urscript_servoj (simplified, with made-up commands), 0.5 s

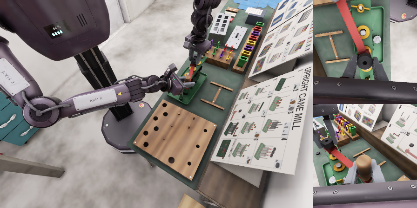R joints 48 -3 -93 77 -12 -12 48, 360 343 206, 12 89 -45, 99 -11 4, 25. L joints 72 106 -96 123 -67 -8 27, 264 448 208, 0 0 -100, -98 -22 0, 32. Torso joints 833. Base. Camera 680 18 766, -47 20 -86, 53 84 -9
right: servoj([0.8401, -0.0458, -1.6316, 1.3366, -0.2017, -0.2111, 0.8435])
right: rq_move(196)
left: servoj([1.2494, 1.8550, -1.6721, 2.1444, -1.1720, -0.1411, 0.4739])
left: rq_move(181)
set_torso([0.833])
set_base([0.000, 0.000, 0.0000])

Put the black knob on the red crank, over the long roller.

right: servoj([0.8428, -0.0456, -1.6289, 1.3419, -0.2052, -0.2136, 0.8466])
right: rq_move(255)
left: servoj([1.1711, 1.8481, -1.5942, 2.1527, -1.1770, -0.1369, -0.5338])
left: rq_move(205)
set_torso([0.831])
set_base([0.000, 0.000, -0.0002])
